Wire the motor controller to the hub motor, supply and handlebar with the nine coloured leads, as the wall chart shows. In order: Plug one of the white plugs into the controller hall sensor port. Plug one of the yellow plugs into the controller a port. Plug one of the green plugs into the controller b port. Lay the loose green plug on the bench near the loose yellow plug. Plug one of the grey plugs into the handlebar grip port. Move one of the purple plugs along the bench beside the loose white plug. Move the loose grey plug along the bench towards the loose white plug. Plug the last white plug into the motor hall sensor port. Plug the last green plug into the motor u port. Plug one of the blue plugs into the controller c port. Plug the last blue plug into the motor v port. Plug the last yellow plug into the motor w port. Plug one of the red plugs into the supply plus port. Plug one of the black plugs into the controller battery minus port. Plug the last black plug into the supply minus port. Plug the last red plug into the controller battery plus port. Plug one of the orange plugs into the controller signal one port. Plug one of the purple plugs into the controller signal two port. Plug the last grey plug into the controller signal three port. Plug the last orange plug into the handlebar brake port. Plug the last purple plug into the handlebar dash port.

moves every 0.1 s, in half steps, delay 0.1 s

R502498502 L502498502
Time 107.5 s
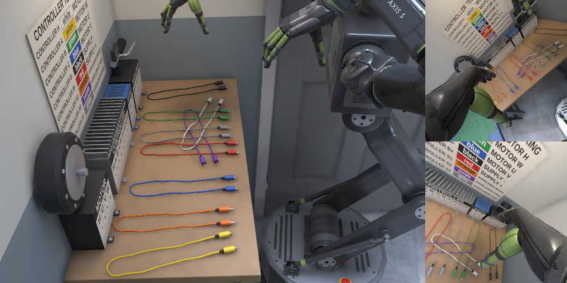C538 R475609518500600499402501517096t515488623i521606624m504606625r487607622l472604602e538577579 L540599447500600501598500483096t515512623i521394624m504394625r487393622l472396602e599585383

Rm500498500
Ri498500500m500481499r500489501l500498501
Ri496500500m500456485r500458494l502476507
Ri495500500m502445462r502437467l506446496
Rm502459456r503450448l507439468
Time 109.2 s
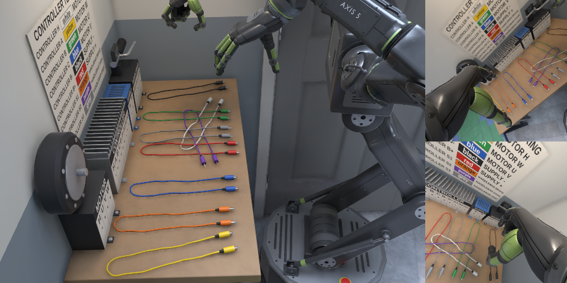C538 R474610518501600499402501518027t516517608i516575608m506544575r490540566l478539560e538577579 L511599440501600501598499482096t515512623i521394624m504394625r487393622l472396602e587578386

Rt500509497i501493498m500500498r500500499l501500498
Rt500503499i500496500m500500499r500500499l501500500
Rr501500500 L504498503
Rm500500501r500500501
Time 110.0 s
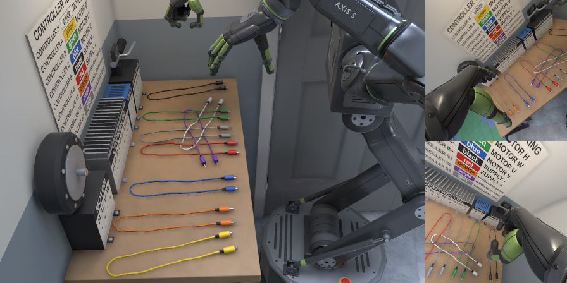C538 R475609518501600499402501517010t517528604i518563605m506544573r490540565l479539559e538577579 L511599440500600501598500482096t515512623i521394624m504394625r487393622l472396602e587577386

Rt500497502i499506502r500500501l500500501
hold
R502498502
B501505505
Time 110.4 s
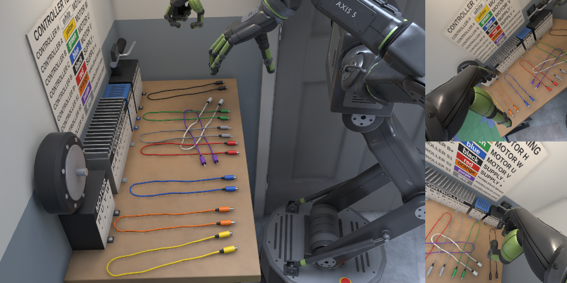C538 R475609518500600499402501518015t517525606i517568607m506544574r490540566l479539560e538577579 L511599440500600501598500482096t515512623i521394624m504394625r487393622l472396602e587577386

B502514512
B504523520
B505531527
B506539533
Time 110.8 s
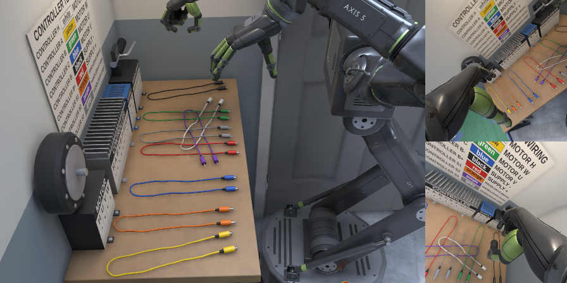C538 R472609503500600499401501512016t517525606i517569607m506544574r490540566l479539560e532577566 L512598427500600501599500488096t515512623i521394624m504394625r487393622l472396602e591578376

B507546538
B508551543
B508554547
B508556548
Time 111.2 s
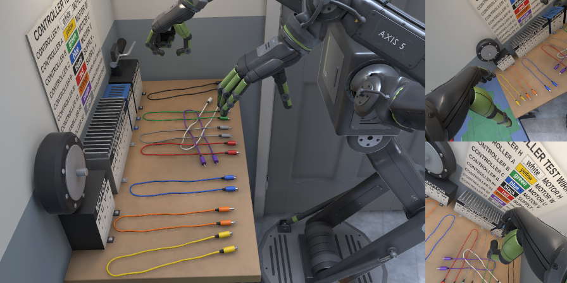C538 R467609464501600499400501499016t517525606i517569607m506544574r490540566l479539560e519577535 L517599394500600501600500501096t515512623i521394624m504394625r487393622l472396602e601578354

B508556548
B508555547
B507552545
B507549542
